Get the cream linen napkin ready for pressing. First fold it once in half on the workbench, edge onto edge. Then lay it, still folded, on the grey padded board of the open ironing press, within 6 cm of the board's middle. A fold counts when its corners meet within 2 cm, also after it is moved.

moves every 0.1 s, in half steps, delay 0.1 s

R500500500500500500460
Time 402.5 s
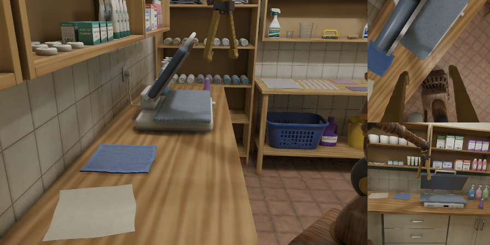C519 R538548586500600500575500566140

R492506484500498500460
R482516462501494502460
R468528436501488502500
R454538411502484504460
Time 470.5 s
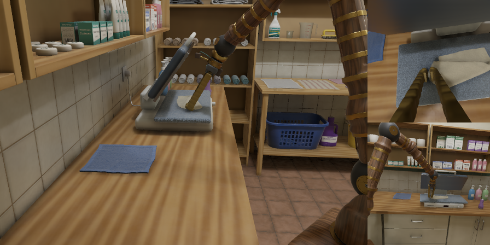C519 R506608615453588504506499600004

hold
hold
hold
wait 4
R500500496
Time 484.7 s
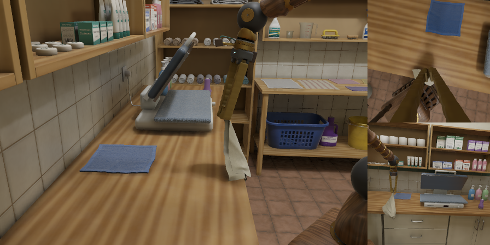C519 R534586508477597494474500597001

hold
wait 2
R484516512500492500500
R467534524500484500500
R457546531499480498500
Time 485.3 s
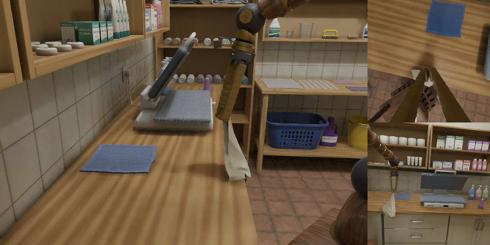C519 R531588510477597493471500596001

R453546535501480497500
R451548536502480499500
R453550535502480499500
R453548535502480499500
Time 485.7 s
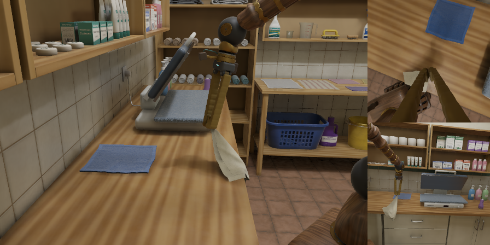C519 R521598517480597490456501590001

R453546535502480499500
R453544535502480499500
R453542535502480499500
R454540535504480498500
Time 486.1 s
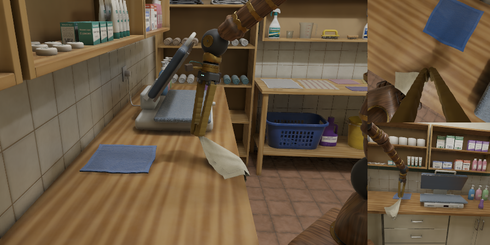C519 R509610526484598487441501581001

R454538535504482500500
R453538533504484500500
R453534533502484499500
R459530530502484499500
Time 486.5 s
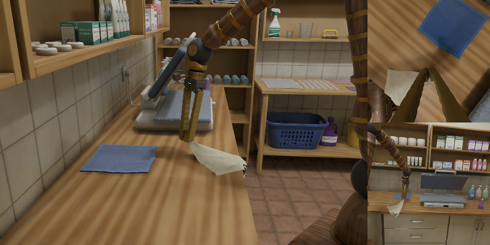C519 R500617532487598487432500574001

R468524526502486499500
R480514514
R494504505503498501500
R500498500
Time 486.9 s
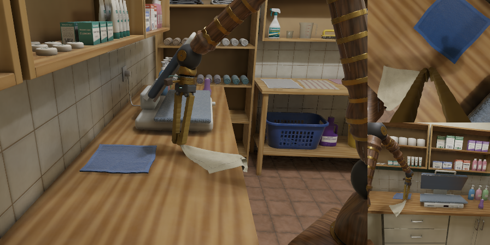C519 R494621537489598486427501568001

hold
hold
hold
hold
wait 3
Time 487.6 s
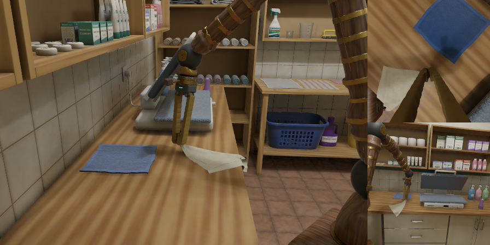C519 R495621537488598487427500568001

R483504488500490500500
R464508475500478500500
R457512465500472500500
R459512460498470501500
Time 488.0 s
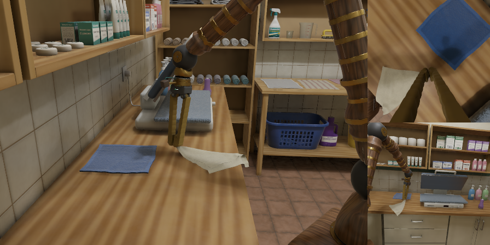C519 R489623532490599486418500558001

R465514454498468501500
R474514453498466501500
R479512450500468500500
R485512449499470503500
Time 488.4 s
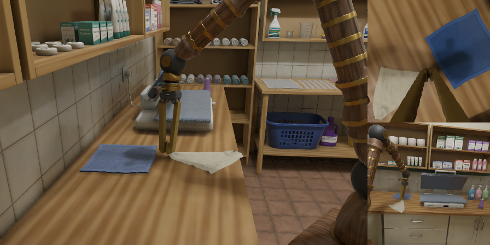C519 R483626522495599484407501536001

R490512450499470503500
R492512451498470501500
R494510454498472501500
R496508462498476501500
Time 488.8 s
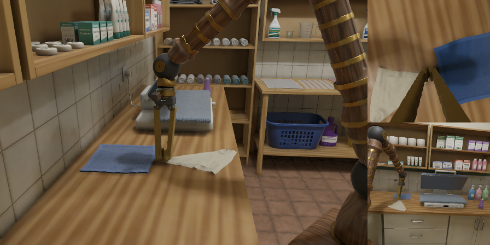C519 R481628511497599483401500515001

R496504478500486500500
R498502492
hold
hold
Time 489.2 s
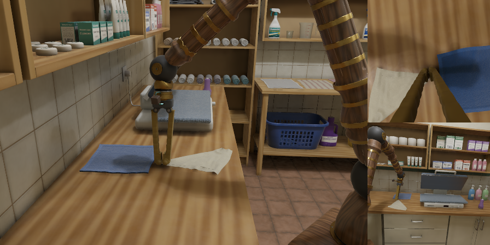C519 R480629508499599483400500509001

hold
R500500500498500501527
hold
hold
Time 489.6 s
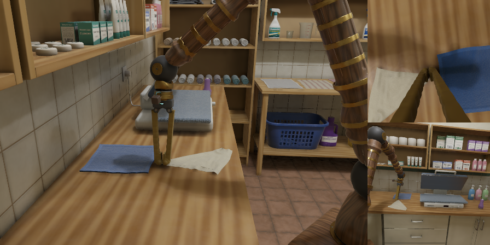C519 R480629508498598482400500509001

hold
hold
hold
hold
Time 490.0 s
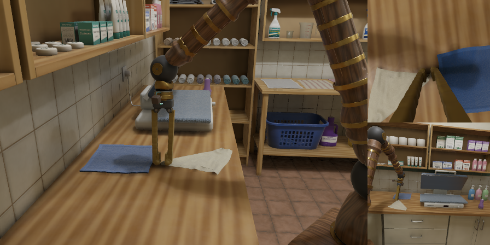C519 R480629508498598482400500509020

hold
R500496500
R500480500
R504458500500502500500
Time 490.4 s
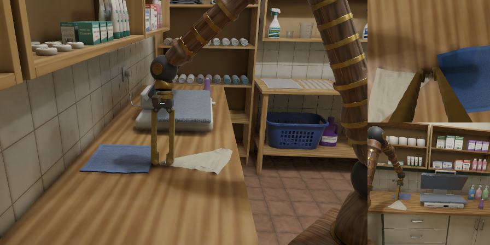C519 R480628508498598482400500509028

R523452492499516498500
R545456483497532499500
R562468478498542501500
R569480477496548502500
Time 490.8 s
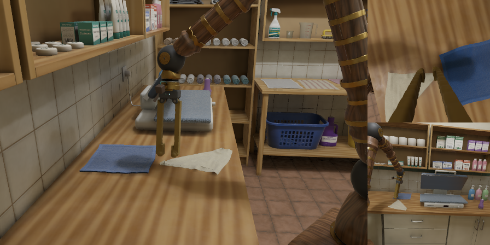C519 R487619506495598482403500524028

R570490476496550500500
R572494475496550500500
R572498475498548501500
R571500478498548501500
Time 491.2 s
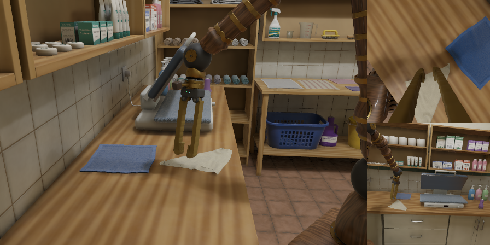C519 R503617501487598483419500558028

R571504478496550502500
R571508478496548502500
R564508481498542501500
R552506484498534501500
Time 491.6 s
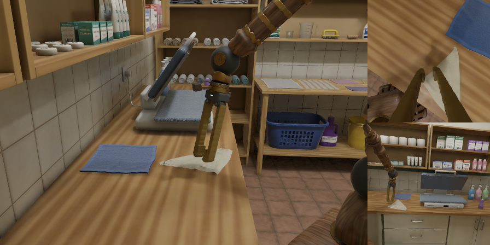C519 R520619496479597488448500585028

R531504490499520498500
hold
R500500500499500498500
hold
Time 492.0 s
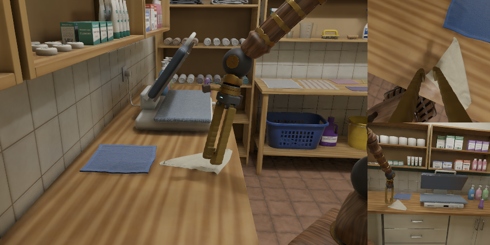C519 R524620494478597489456500590028

hold
R498504510500520500500
R496508520501540502500
R496512524499550503500
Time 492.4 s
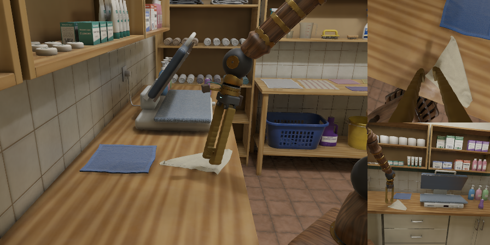C519 R523620496476597492469500595028

R497512526499552503500
R497512526501550502500
R497512526501548502500
R498518523501546502500
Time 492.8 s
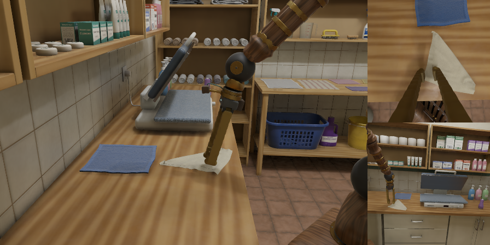C519 R522623502474596501507501600028

R499524521501538502500
R499526512501522502500
R502524504501508502500
R500514500
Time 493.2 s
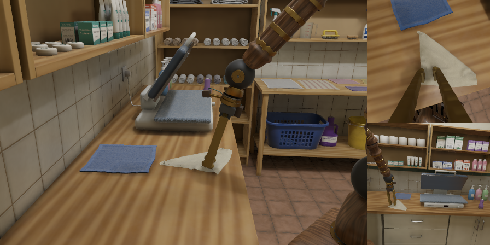C519 R522629505473596506525501597028

hold
hold
hold
R500500500500500500472
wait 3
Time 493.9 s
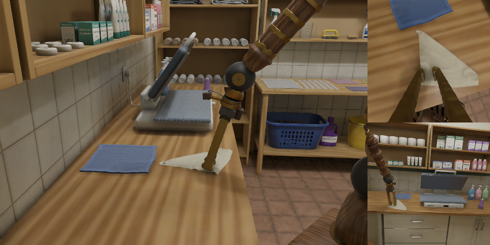C519 R522629505473596507525500597028

hold
hold
hold
hold
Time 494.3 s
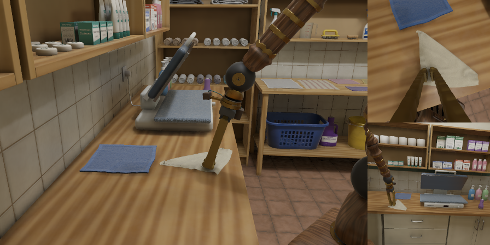C519 R522629505473596507525500597003

hold
hold
R500500500500500500528
hold
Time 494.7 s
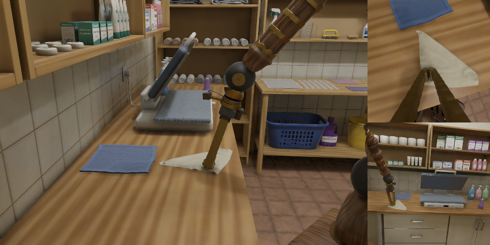C519 R522629505473596507525500597000

hold
hold
hold
hold
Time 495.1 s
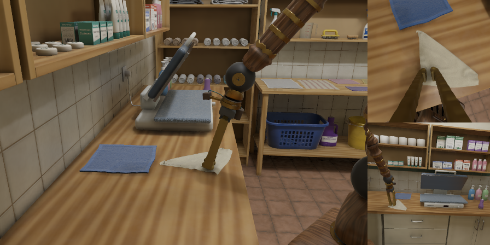C519 R522629505473596507525500597019

hold
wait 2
R499500498
R499502498
hold
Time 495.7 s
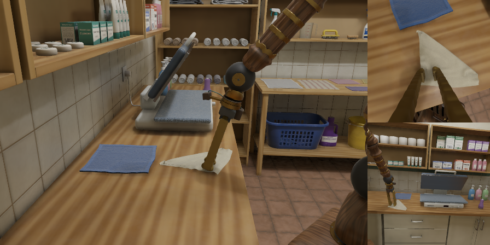C519 R522629505473596507525500597028

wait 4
R500502500
hold
hold
hold
R500502500500500500472
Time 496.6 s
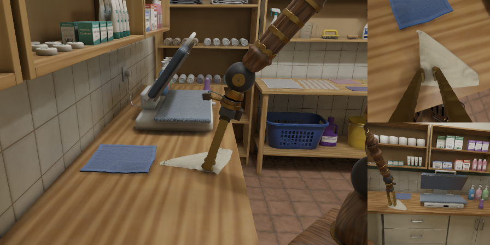C519 R522630505473596507525500597028

hold
hold
hold
hold
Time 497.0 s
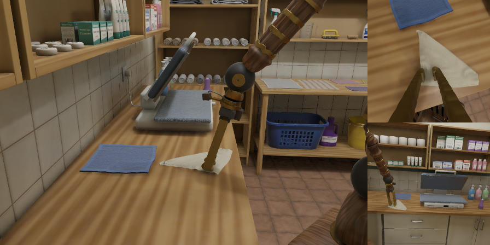C519 R522630505473596507525500597027

hold
hold
hold
hold
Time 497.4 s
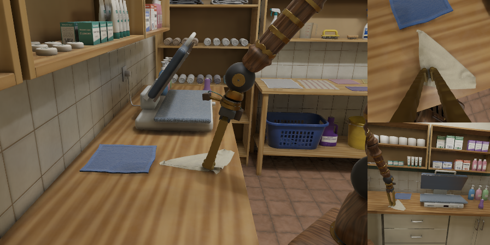C519 R522630505473596507525500597006

hold
hold
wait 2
R502478504500492500500
R503458507500484500500
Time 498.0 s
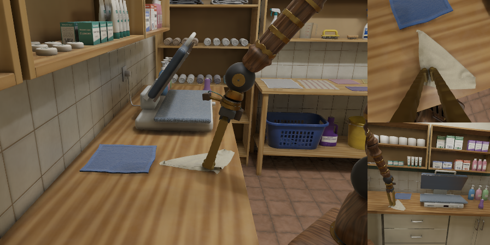C519 R522628505473596506523500597004

R502450508500482500500
R502456508500484500500
R503472505500490500500
hold
